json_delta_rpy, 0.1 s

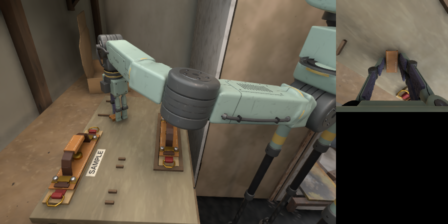R 737 -277 44, 0 0 -100, -51 86 0, 39. Base. Camera 684 340 436, -19 -82 -53, -98 19 6

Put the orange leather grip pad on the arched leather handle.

{"arm": {"grip": 0.15}}
